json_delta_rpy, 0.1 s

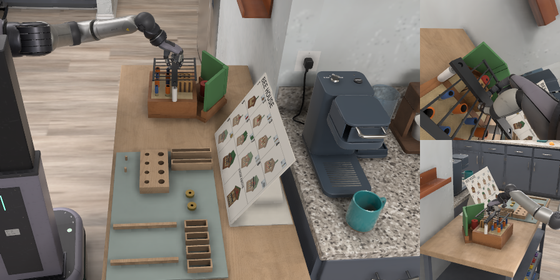R 183 -618 975, -12 -2 -99, -13 -99 4, 9, tips 14 25 104, 14 55 105, 5 38 52, -8 36 47. Base. Camera -1289 -402 1897, 74 -19 -65, -19 -98 6

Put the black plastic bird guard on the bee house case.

{"arm": {"position": {"x": 0.0, "y": -0.4, "z": -2.9}, "rotation": {"roll": 0.2, "pitch": -0.3, "yaw": 0.0}, "grip": 0.00}}
